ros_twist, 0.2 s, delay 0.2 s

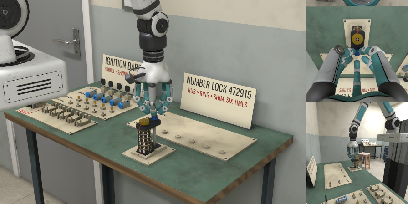R 497 24 131, 1 0 -100, 70 72 1, 25, tips 0 -20 147, 20 -6 147, 12 17 147, -12 17 146, -20 -6 147. Base. Camera -225 -894 593, 58 74 -35, 78 -62 -1

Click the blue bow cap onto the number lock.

twist: {linear: {x: 0.000, y: 0.000, z: 0.000}, angular: {x: 0.00, y: 0.00, z: 0.00}}
gripper: {position: 0.016}
thumb: {thumb_x: 0.000, thumb_y: 0.022, thumb_z: 0.000}
index: {index_x: -0.023, index_y: 0.003, index_z: -0.001}
middle: {middle_x: -0.010, middle_y: -0.020, middle_z: -0.002}
ring: {ring_x: 0.013, ring_y: -0.017, ring_z: 0.000}
little: {little_x: 0.020, little_y: 0.005, little_z: 0.000}
cmd_vel: {linear: {x: 0.000, y: 0.000}, angular: {z: 0.00}}
